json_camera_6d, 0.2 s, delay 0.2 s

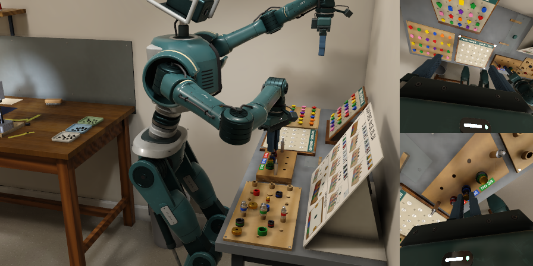R 245 48 1513, 1 94 35, -70 26 -67, 14. L 458 -314 1692, 1 93 36, -26 35 -90, 110. Base. Camera 655, -1 -93 -36
{"right": {"position": [0.245, 0.048, 1.513], "rotation": [0.717, 0.243, -0.653, -0.697, 0.257, -0.669], "gripper": 0.014}, "left": {"position": [0.458, -0.314, 1.692], "rotation": [0.966, 0.084, -0.245, -0.259, 0.346, -0.902], "gripper": 0.110}, "base": [0.000, 0.000, 0.000]}

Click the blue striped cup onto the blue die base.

{"right": {"position": [0.245, 0.059, 1.517], "rotation": [0.717, 0.243, -0.653, -0.697, 0.256, -0.670], "gripper": 0.008}, "left": {"position": [0.458, -0.314, 1.692], "rotation": [0.966, 0.084, -0.245, -0.259, 0.346, -0.902], "gripper": 0.110}, "base": [0.000, 0.000, 0.000]}
